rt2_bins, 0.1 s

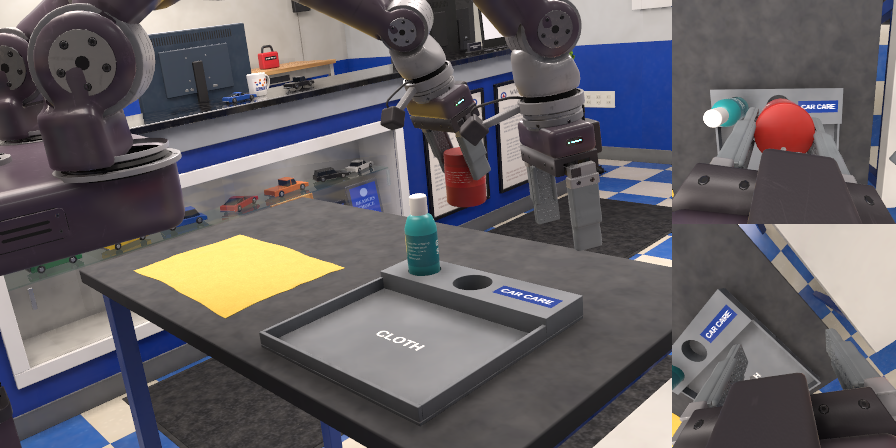R 494 -408 190, 9 -4 -100, -44 -90 -1, 94. L 554 -181 222, 35 -3 -94, -7 -100 0, 58. Base. Camera -121 -907 451, 50 82 -29, 83 -55 -12

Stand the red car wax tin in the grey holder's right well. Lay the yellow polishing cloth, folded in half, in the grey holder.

0 128 128 128 128 128 128 0 128 128 113 128 128 128 122 128 128 128
